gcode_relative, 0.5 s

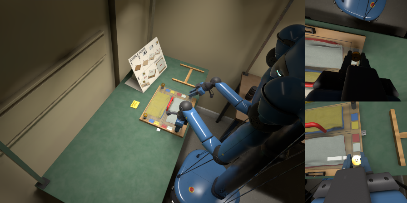R 436 -277 53, 58 13 -80, 22 -97 0, 27. L 385 63 45, 1 1 -100, -14 99 1, 27. Base. Camera 265 770 1069, 28 -59 -75, -85 -52 9

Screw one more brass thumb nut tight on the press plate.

T1 G91 G1 X0.0 Y0.0 Z0.0 A0.0 B0.0 C0.0 S0.0
T2 G91 G1 X0.0 Y0.0 Z-1.1 A0.0 B0.0 C-0.1 S43.4
